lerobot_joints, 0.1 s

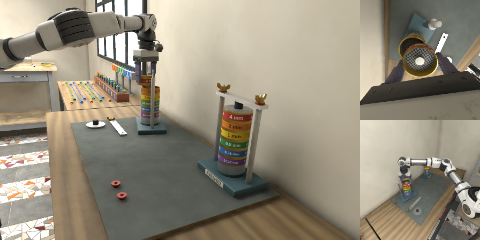R joints 24 109 -88 80 -71 95 -78, 786 176 1094, -1 0 -100, -71 -70 0, 80. Torso joints 674. Base. Camera 698 -916 1264, 21 93 -30, 98 -20 5
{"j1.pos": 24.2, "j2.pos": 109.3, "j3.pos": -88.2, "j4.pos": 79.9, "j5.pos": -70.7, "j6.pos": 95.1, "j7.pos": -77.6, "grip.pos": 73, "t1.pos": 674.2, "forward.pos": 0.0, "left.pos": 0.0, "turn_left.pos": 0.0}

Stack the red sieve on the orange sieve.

{"j1.pos": 22.1, "j2.pos": 108.8, "j3.pos": -89.1, "j4.pos": 75.3, "j5.pos": -71.9, "j6.pos": 95.4, "j7.pos": -80.4, "grip.pos": 64, "t1.pos": 674.2, "forward.pos": 0.0, "left.pos": 0.0, "turn_left.pos": 0.0}
